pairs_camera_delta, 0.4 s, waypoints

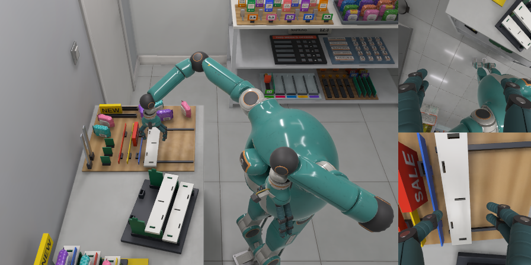R -222 23 1986, 5 69 72, 100 -2 -5, 79, tips 0 -49 146, 12 47 146, -12 47 147. L 216 232 1181, 1 69 73, -40 -67 63, 126, tips 0 75 145, 12 -74 147, -12 -74 147. Base. Camera 1543, -1 -69 -73

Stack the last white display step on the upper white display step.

R: position x=-2 y=+5 z=+32 rotation rx=+0.2 ry=-0.3 rz=+0.1 grip=+1 thumb thumb_x=+0 thumb_y=+0 thumb_z=+0 index index_x=+0 index_y=+0 index_z=+0 middle middle_x=+0 middle_y=+0 middle_z=+0 | L: position x=+0 y=+0 z=+0
